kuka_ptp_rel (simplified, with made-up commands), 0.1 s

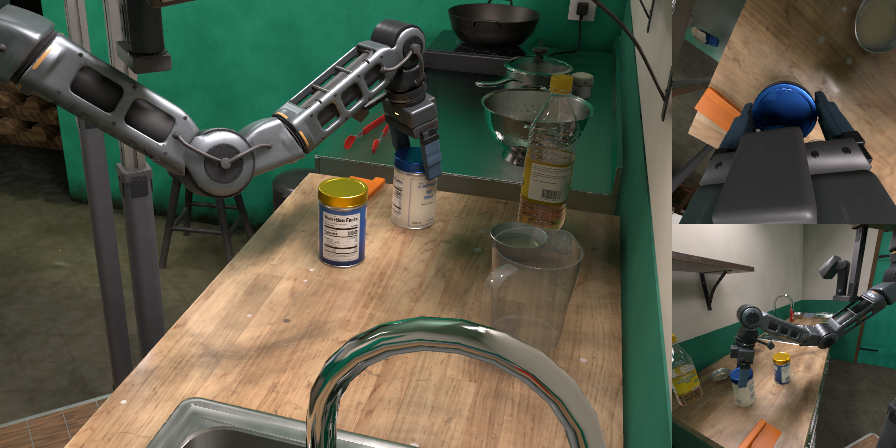R joints -68 47 -28 76 21 -103 7, 373 691 120, -1 25 -97, 100 2 0, 84. Torso joints 479. Camera 1445 -39 645, -79 42 -45, 46 89 2

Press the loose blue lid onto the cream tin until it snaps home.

PTP_REL {A1 0.02, A2 -0.14, A3 -0.04, A4 -0.04, A5 -0.05, A6 0.18, A7 -0.03}
GRIP(73.6)
